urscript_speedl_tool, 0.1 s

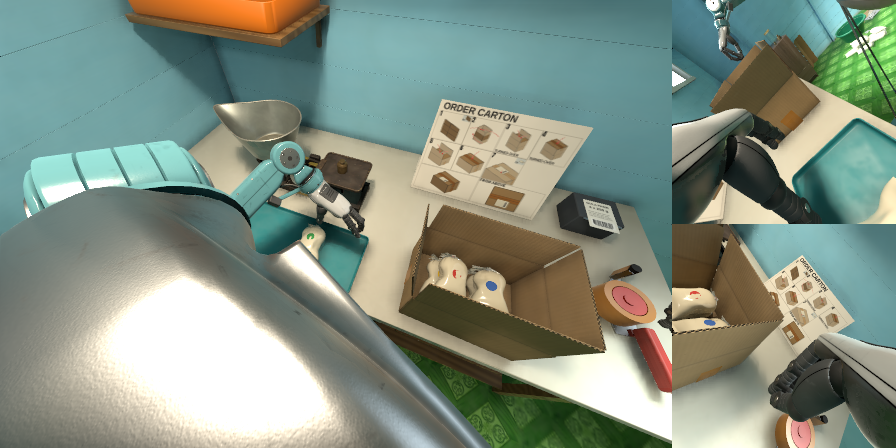R 562 401 70, 0 100 0, -4 0 100, 0, tips 13 39 123, 21 48 125, 4 50 125. L 7 503 331, 12 99 0, -91 11 40, 96, tips 15 10 124, 21 -104 125, 4 -101 126. Base. Head 49 56. Camera 640, 0 83 56, 100 0 0

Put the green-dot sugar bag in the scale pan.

speedl(in_tool([0.000, 0.000, 0.000, 0.00, 0.00, 0.00]), a=5) # right
rq_move(255) # right
set_thumb([0.000, 0.000, 0.000]) # right
set_index([0.000, 0.000, 0.000]) # right
set_middle([0.000, 0.000, 0.000]) # right
speedl(in_tool([0.078, 0.186, 0.057, -0.22, 0.04, -0.05]), a=5) # left
rq_move(0) # left
set_thumb([0.000, 0.000, 0.000]) # left
set_index([0.000, 0.000, 0.000]) # left
set_middle([0.000, 0.000, 0.000]) # left
set_base([0.000, 0.000, 0.00])
set_head([0.00, 0.00])
